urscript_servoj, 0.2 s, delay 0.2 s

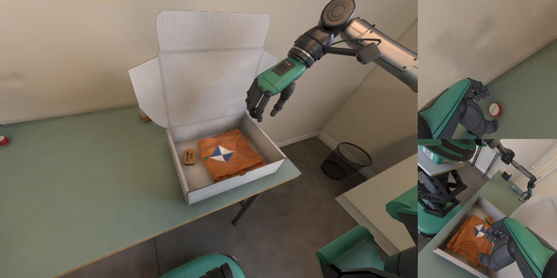R joints 92 84 -64 108 123 -91 -61, 409 -318 181, 0 -9 -100, -1 100 -9, 32, tips 15 23 124, 21 70 125, 4 70 125, -13 71 122, -28 72 109. L joints 83 46 -58 48 66 -58 3, 715 449 52, -1 0 -100, -100 -9 1, 58, tips 15 -10 124, 21 -83 125, 4 -83 126, -13 -84 122, -28 -86 110. Torso joints 180. Base. Head -22 36. Camera 170 -33 423, 61 -30 -73, -37 -93 8
servoj([1.6129, 1.4697, -1.1240, 1.8923, 2.1492, -1.5939, -1.0713]) # right
rq_move(170) # right
set_thumb([0.015, 0.023, 0.124]) # right
set_index([0.021, 0.070, 0.125]) # right
set_middle([0.004, 0.070, 0.125]) # right
set_ring([-0.013, 0.071, 0.122]) # right
set_little([-0.028, 0.072, 0.109]) # right
servoj([1.4525, 0.7985, -1.0182, 0.8306, 1.1594, -1.0043, 0.0562]) # left
rq_move(102) # left
set_thumb([0.015, -0.010, 0.124]) # left
set_index([0.021, -0.083, 0.125]) # left
set_middle([0.004, -0.083, 0.126]) # left
set_ring([-0.013, -0.084, 0.122]) # left
set_little([-0.028, -0.086, 0.110]) # left
set_torso([0.180])
set_base([0.000, 0.000, 0.0000])
set_head([-0.3853, 0.6300])

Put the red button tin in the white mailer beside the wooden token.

rq_move(171) # right
set_index([0.021, 0.071, 0.125]) # right
set_ring([-0.012, 0.071, 0.122]) # right
set_little([-0.028, 0.073, 0.109]) # right
servoj([1.4068, 0.7846, -1.0134, 0.8101, 1.1572, -0.9530, 0.0490]) # left
rq_move(101) # left
set_ring([-0.013, -0.085, 0.122]) # left
set_base([0.000, 0.000, -0.0002])
